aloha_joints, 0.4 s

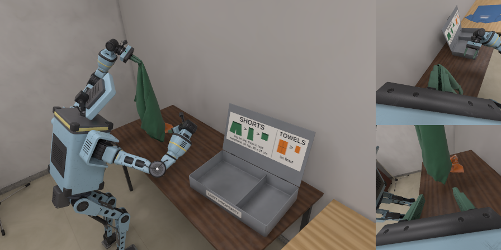R joints 74 50 -16 84 115 -97 -56, 529 -315 334, 8 87 -48, 100 -9 1, 70. L joints 145 11 -48 53 89 -90 -29, 562 32 721, 50 -64 -58, -86 -30 -42, 4. Torso joints 429. Base. Camera -305 -1513 1267, 53 66 -53, 74 -66 -9
[2.529, 0.189, -0.835, 0.929, 1.547, -1.574, -0.501, 0.03, 1.288, 0.870, -0.278, 1.460, 2.006, -1.685, -0.981, 0.64, 0.429, 0.000, 0.000, 0.000]

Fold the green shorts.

[2.574, 0.174, -0.931, 0.956, 1.423, -1.581, -0.541, 0.05, 1.288, 0.870, -0.279, 1.461, 2.005, -1.684, -0.981, 0.64, 0.429, 0.000, 0.000, 0.000]
